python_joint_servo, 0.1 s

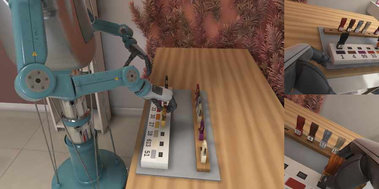R joints -2 38 -30 104 5 -42 64, 413 -235 78, 15 30 -94, 97 -22 9, 8, tips 15 36 124, 20 59 125, 4 60 125. L joints -4 28 -29 104 55 -44 32, 316 66 98, -27 -75 -60, -95 13 27, 96, tips 15 12 123, 21 -106 124, 4 -106 125. Torso joints 480. Base. Camera 309 -988 620, 2 85 -53, 100 -5 -3
right.servo_j([-0.027, 0.670, -0.517, 1.823, 0.086, -0.725, 1.125])
right.gripper.move(0.008)
right.move_thumb(0.015, 0.036, 0.124)
right.move_index(0.020, 0.059, 0.125)
right.move_middle(0.004, 0.060, 0.125)
left.servo_j([-0.071, 0.492, -0.502, 1.808, 0.969, -0.765, 0.561])
left.gripper.move(0.096)
left.move_thumb(0.015, 0.012, 0.123)
left.move_index(0.021, -0.106, 0.124)
left.move_middle(0.004, -0.106, 0.125)
torso.move(0.480)
base.move(0.000, 0.000, 0.000)

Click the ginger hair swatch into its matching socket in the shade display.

right.servo_j([-0.030, 0.677, -0.519, 1.821, 0.091, -0.708, 1.122])
right.gripper.move(0.000)
right.move_thumb(0.017, 0.057, 0.115)
right.move_index(0.020, 0.044, 0.120)
right.move_middle(0.004, 0.052, 0.122)
